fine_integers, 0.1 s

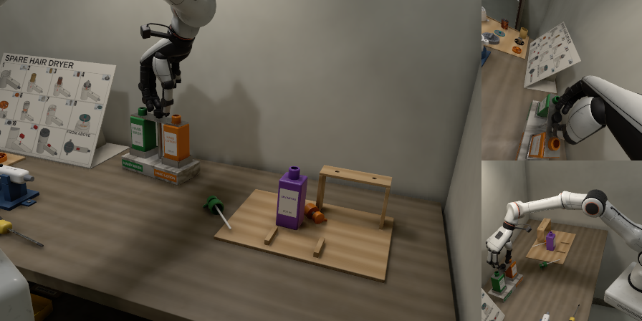R 698 371 1008, 1 0 -100, 10 100 0, 35, tips 21 38 177, 34 94 178, 9 94 178, -14 57 94, -30 56 85. Base. Camera 61 -552 1306, 67 65 -37, 71 -71 4
69841,37089,100803,1553,31265,-41,3460,2089,3828,17697,3351,9433,17830,919,9405,17796,-1410,5686,9364,-3003,5551,8451,0,0,0

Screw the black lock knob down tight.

69794,37076,100356,-2689,31323,-21,3511,2104,3838,17698,3349,9438,17829,917,9411,17793,-1421,5687,9373,-2955,5555,8458,-8,15,-2
